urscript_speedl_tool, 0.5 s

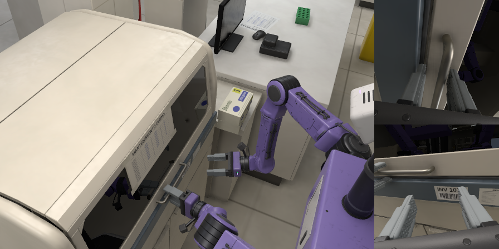R 146 1107 906, -98 21 7, 7 0 100, 66. L -19 1108 768, -81 10 58, -8 -100 6, 35. Camera 1132, 3 70 72, 100 -5 0

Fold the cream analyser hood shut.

speedl(in_tool([0.000, 0.000, 0.000, 0.00, 0.00, 0.00]), a=5) # right
rq_move(75) # right
speedl(in_tool([0.009, 0.009, -0.063, 0.00, 0.00, 0.00]), a=5) # left
rq_move(160) # left
